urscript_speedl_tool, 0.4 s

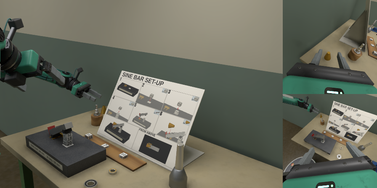R -269 195 710, 28 63 72, 96 -23 -17, 110. L -228 441 1347, 88 38 -29, -31 -1 -95, 52. Base. Camera 1343, 1 30 96, 100 -2 0

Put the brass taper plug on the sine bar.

speedl(in_tool([0.000, 0.000, 0.000, 0.00, 0.00, 0.00]), a=5) # right
rq_move(0) # right
speedl(in_tool([-0.044, 0.000, 0.079, 0.01, 0.01, 0.02]), a=5) # left
rq_move(135) # left
set_base([0.000, 0.000, 0.000])
